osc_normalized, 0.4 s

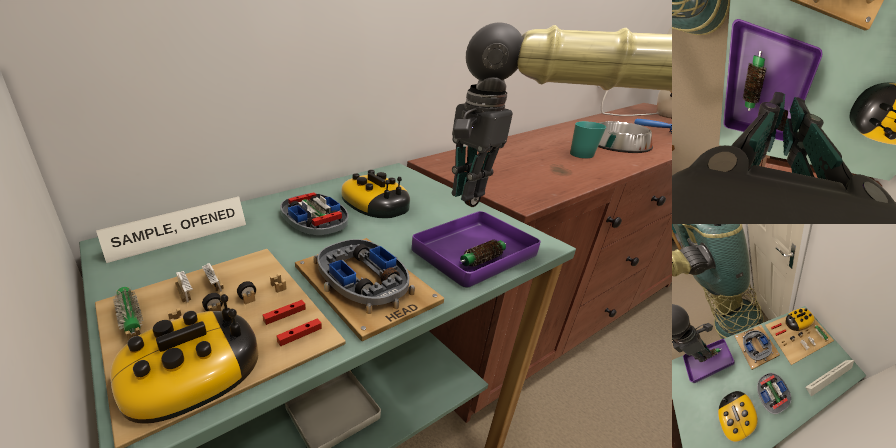R 663 -481 931, 1 1 -100, 97 -22 1, 11. Camera 336 172 1244, 63 -60 -49, -69 -72 -1

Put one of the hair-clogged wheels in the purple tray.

[-0.040, -0.082, -0.131, 0.000, 0.000, 0.000, 0.99]
